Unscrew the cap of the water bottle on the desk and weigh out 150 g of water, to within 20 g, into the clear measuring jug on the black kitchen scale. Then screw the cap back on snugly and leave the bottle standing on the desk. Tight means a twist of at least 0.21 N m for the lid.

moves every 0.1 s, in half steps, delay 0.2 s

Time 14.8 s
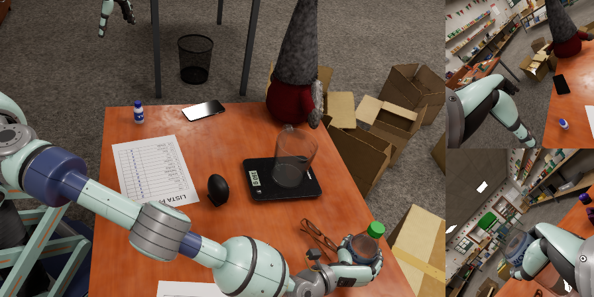C544 R603682368546515588589500454035t515520624i521572625m504567625r488576622e484644343 L436627506501600500442501419096t515512623i521394624m504394625r487393622e345598516

Rt501520495m500489496r500495500
hold
Ri500490498r500495499
hold
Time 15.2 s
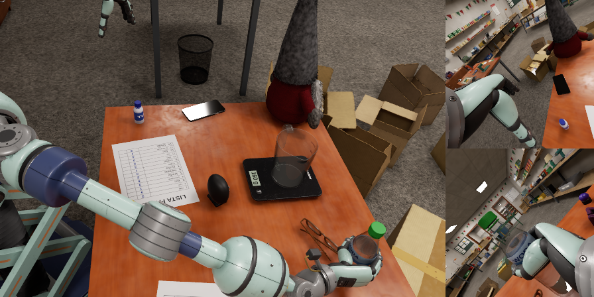C544 R603682367546515588589500454026t515525622i520568623m504564624r488573621e484644343 L436627506501600500442501419096t515512623i521394624m504394625r487393622e345598516

hold
Li501500500r500513502
Li502500500m501500500r501546492
Li502500500m502500500r502561468
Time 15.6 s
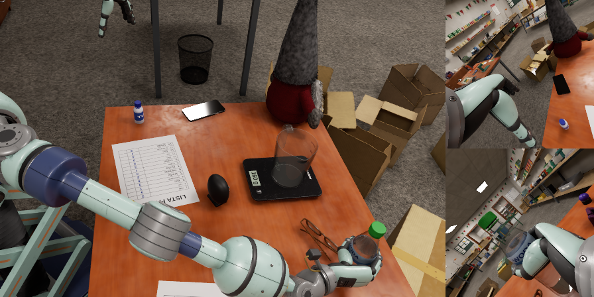C544 R603682367546515588589500454025t516525622i521567623m504564624r487571621e484644343 L436627506501600500442501419096t515512623i521394624m504394625r487394622e345598516

Lr502548450
Lr502520459
hold
Lr501501493
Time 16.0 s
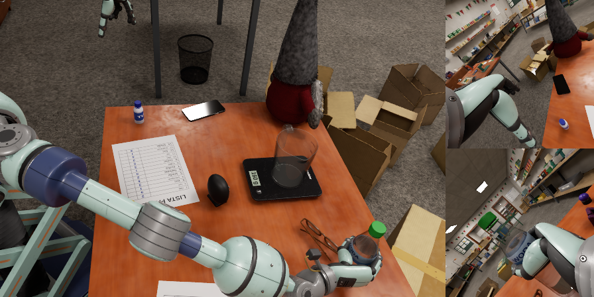C544 R603682367546515588589500454025t516525622i521567623m504564624r487571621e484644343 L436627506501600500442501419096t515512623i523395624m506394625r489457591e345598516

Lr500500495
R496492499 L499494497r500499496
R496480499e506492516 L499484497e508496503
R496466499e508476517 L498472496e508482503
